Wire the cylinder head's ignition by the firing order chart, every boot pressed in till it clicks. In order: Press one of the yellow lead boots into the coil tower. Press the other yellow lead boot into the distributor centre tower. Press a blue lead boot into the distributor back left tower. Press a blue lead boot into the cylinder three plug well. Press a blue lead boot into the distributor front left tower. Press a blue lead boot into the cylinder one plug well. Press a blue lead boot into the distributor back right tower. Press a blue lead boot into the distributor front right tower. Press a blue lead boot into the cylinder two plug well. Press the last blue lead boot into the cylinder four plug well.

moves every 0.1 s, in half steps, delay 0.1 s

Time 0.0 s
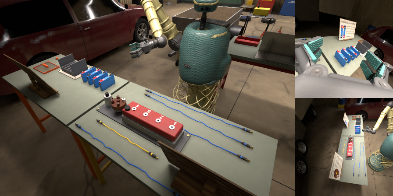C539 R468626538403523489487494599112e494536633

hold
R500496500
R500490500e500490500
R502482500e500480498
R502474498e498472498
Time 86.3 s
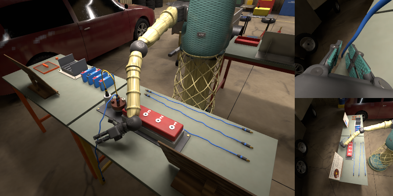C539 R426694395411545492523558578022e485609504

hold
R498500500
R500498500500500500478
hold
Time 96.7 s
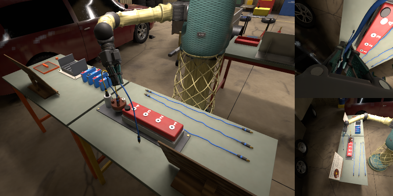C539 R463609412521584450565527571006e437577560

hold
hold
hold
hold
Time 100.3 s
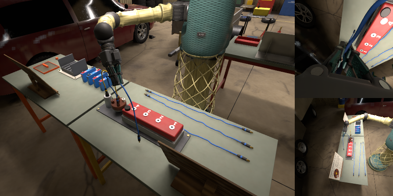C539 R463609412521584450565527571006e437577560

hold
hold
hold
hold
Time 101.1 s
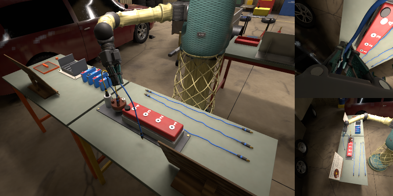C539 R463609412521584450565527571006e437577560

hold
hold
hold
hold
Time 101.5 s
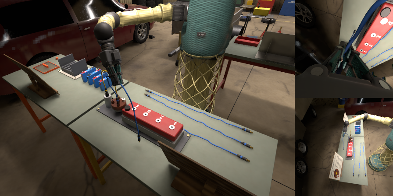C539 R463609412521584450565527571006e437577560

hold
hold
hold
hold
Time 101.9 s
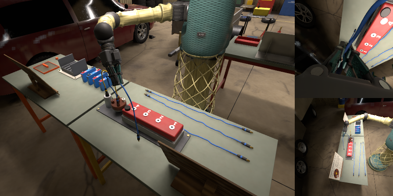C539 R463609412521584450565527571006e437577560

hold
hold
hold
hold
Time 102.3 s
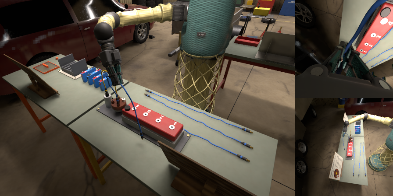C539 R463609412521584450565527571006e437577560

hold
hold
hold
hold
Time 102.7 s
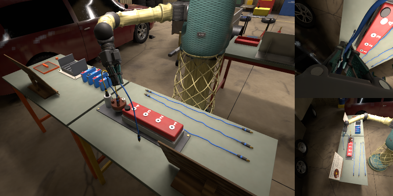C539 R463609412521584450565527571006e437577560

hold
hold
hold
hold
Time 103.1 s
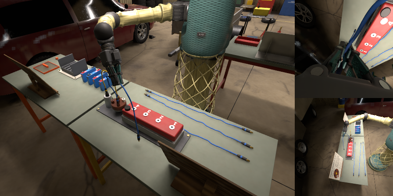C539 R463609412521584450565527571006e437577560

R502502496
R503506490
R504514480502498500500
R503520474
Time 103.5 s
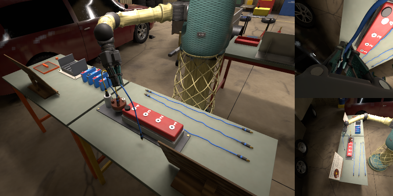C539 R463610411521584450565526572006e438577559

R504526470502498502500
R502530470502496504500
R499534476503492506500
R498538484505490511500
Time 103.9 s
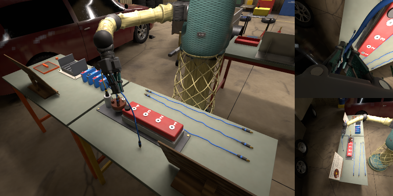C539 R463616405522585452562526574006e440579552

R493536495506488517500
R489534507508484521500e508504487
R484528516511482526500
R481528520511480528500
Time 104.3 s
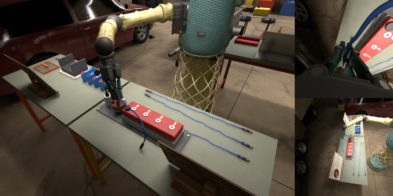C539 R461624404515590459550529582006e443580548

R481528524511480529500
R477526525512480530500
R475530527511484526500
R476536529509488521500
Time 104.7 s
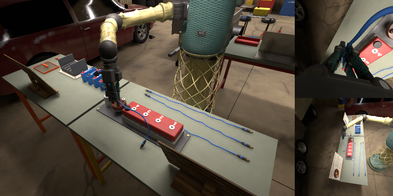C539 R456631409500595468530530591006e443577547

R476542529508492517500
R474546529507496511500
R475550527505498507500
R479552526505500505500e492522515
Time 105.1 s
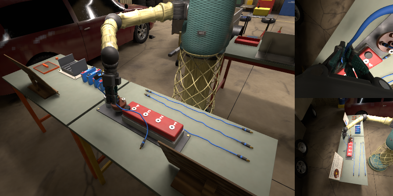C539 R450641416491596473522528593006e441578550

R479552526506502503500e495524511
R479554526506504503500e494520515
R481550522504504500500e497520508
R485558522506504499500
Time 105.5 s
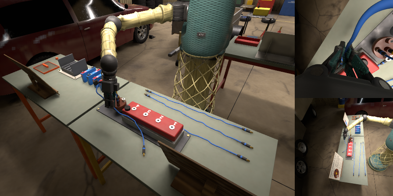C539 R445653421489597477523525594006e440582553

R486552518506504499500
R488546517506504499500
R493528511504504498500
R497518508
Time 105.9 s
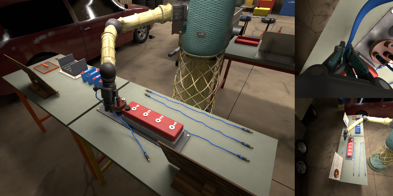C539 R442664425490598482526520594006e440587554

hold
hold
hold
hold
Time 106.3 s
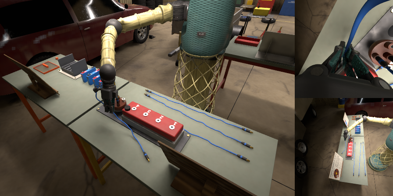C539 R441665426490598482527520594006e440588554

R502500500500500500518
hold
hold
hold
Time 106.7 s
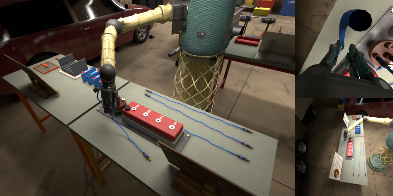C539 R442666426490598483527520594024e440588554

R506496497500502500500
R513490490500504500500
R527482477498508500500
R541472463498512502500
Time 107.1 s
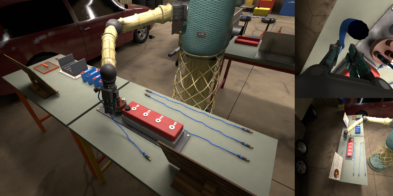C539 R443664424490598482529520594024e441587553

R554464452498516502503
R568460442496520502500
R574460437496522503504e536490436
R574460437496522503500
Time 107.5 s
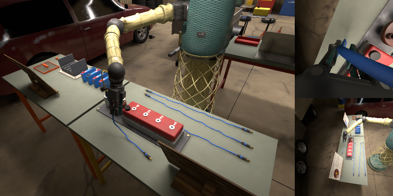C539 R456657413487597482541522589028e445584543

R576464437496522502500
R578468437496522502500
R580476437496522503505
R580486437496522503500
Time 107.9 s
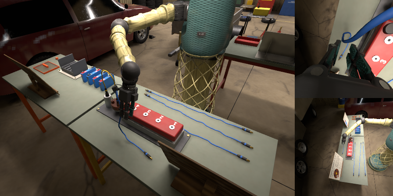C539 R473649399482597481555525580031e455582528

R580502439496522502500e560508435
R575522445496522502500e562520439
R566544452496522503500
R555564460494522503500
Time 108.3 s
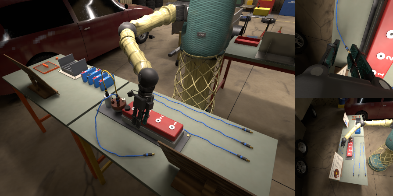C539 R489652386478596483567528568033e469583513

R542584471494522501503
R527594479496522502500
R516594484496520503500
R507584489496518503500
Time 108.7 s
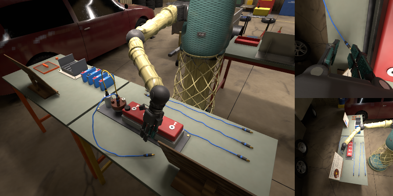C539 R498670379473595484578531555036e481592504

R501572490496514502500e531568494
R497570492496512502500e532590502
R491572493496512502500e534588504
R491560493496510502500e528560501
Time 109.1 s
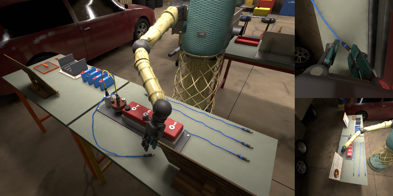C539 R498687377471595485583533545036e489606501

R493540495e518530498
R496520498
R496510502
hold
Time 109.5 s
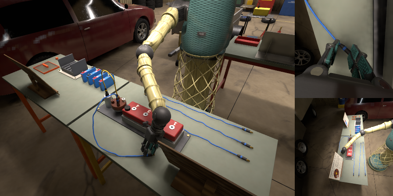C539 R497694376470594485584534542036e494614501

hold
hold
hold
hold
hold
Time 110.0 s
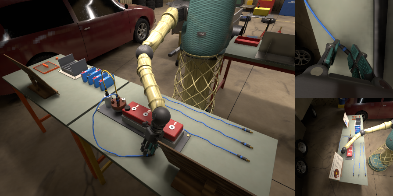C539 R496695376470594485584534542036e494615501

R498500500
hold
hold
R500500500500496500500
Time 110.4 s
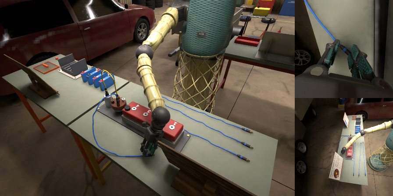C539 R496695376470594485584534542036e494615501

R500500500500492500500
R498500502500484500500
R498498502500476500500
R498498502500472500500
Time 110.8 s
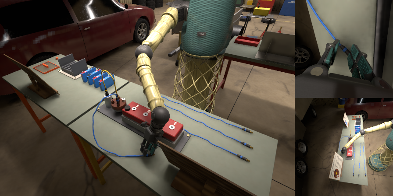C539 R496695376471594483581534548036e492615502

R498498502500468500500
R498500502500466500500
R500500500500464500500
R498500502500466500500
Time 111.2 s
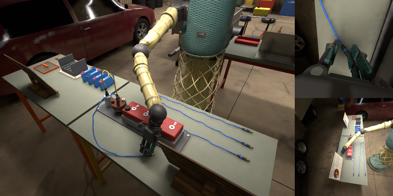C539 R495695376475594476567534565036e487614505

R498498500500466500500
R498498502500466498500
R498498502500466498500
R498500502500464500500
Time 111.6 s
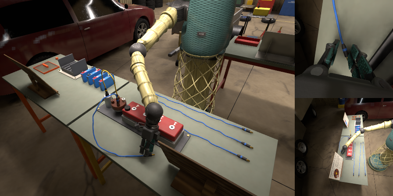C539 R495695376482594471548534581036e482614509

R498500502500464500500
R498500502500466500500
R498500500500466500500
R498500500500466500500
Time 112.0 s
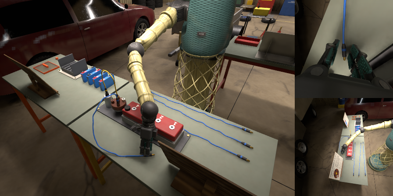C539 R494695377491594467524534591036e479614511

R498500502500468498500
R500500502500474498500
R500500502500480500500
R500500500500488500500
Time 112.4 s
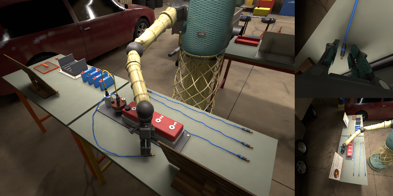C539 R494695377499594466502534594036e477614513

R500500500500494500500
hold
hold
hold
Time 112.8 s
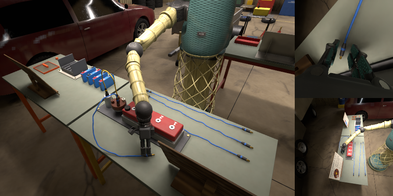C539 R493695377501594466496534594036e477614513

R500500498500498500491
R502504496500494500500
R504508497500492500489
R502508496
R502508496500498498500
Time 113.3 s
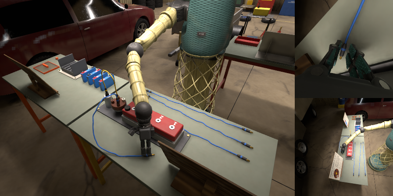C539 R494696376502594466493534594024e478615512

R502508496
R500510496
R500510496
R502508496e508512497
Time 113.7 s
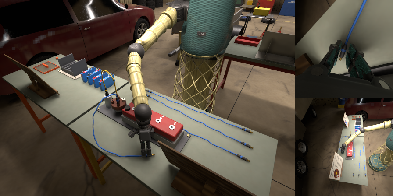C539 R494698375503594466492534594024e480616511

R502508498
R500510498
R500510496
R500500500
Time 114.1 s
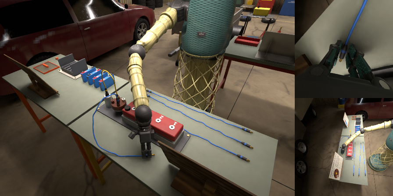C539 R494700375503594466492534594024e481618511

R500500500
hold
hold
hold
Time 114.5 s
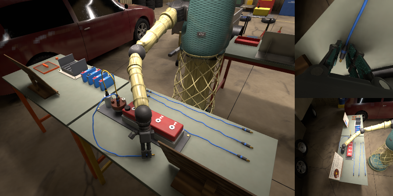C539 R494700375503594466492534594024e481618511

hold
R500500498500500500476
hold
hold
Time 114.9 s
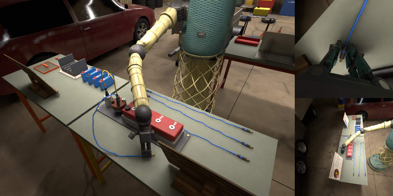C539 R494700375503594466492534594021e481618511

hold
R502494500
R500484500
R500474500
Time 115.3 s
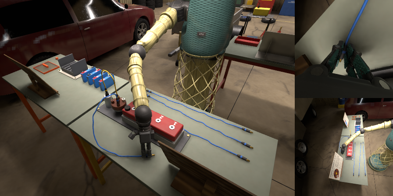C539 R494700374503594466492534594014e481618511

R500468500
R500464500
R502462500
R502470500
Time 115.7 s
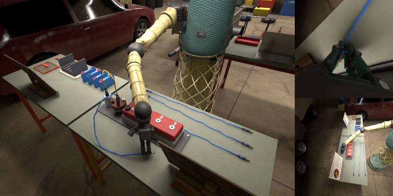C539 R494693374503594466492534594014e479614511

hold
hold
hold
hold
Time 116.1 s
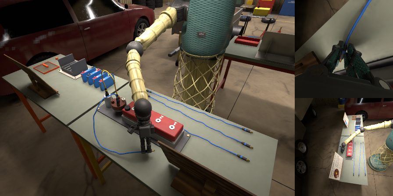C539 R494689374503594466492534594014e478612511

R500498500
hold
hold
hold
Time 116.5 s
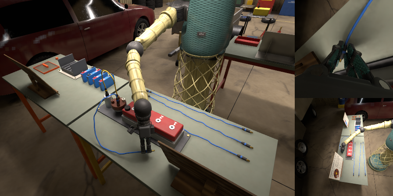C539 R494689374503594466492534594014e478612511

hold
hold
hold
R502490500498498504500
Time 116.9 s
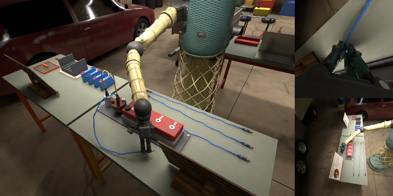C539 R494689374503594466492534594014e478612511

R500478502497498508500
R500462504494496515500
R499448506491494523500
R501434510490492529500
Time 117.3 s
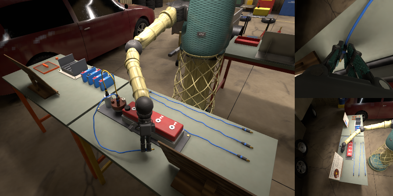C539 R494685375498593464488536593014e475609513

R498428514490492531500e470458514
R500428518490490533500e470460518
R501430522488490535500
R502436531488492535500
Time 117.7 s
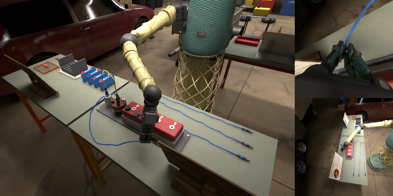C539 R494670378479587455473539588014e468600516

R503442541488492535500
R506450549490490535500
R505460557490492535500
R506468563488492535500
